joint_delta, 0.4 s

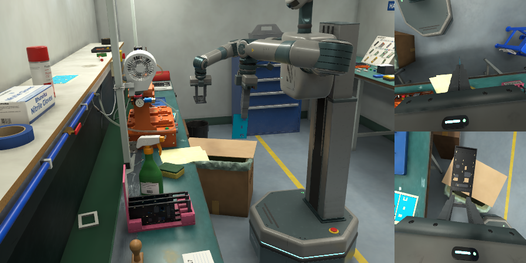R joints 80 71 -91 115 70 -96 138, 497 -503 72, -2 -31 -95, -100 5 1, 35. L joints 118 71 -108 135 100 -87 -117, 433 342 220, 6 -2 -100, -1 100 -2, 0. Torso joints 628. Base. Camera 770 1660 632, -11 -94 -33, -99 12 -3

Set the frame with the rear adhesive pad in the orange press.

R500498500498500500500507 L499500500498499501498499 B494503500
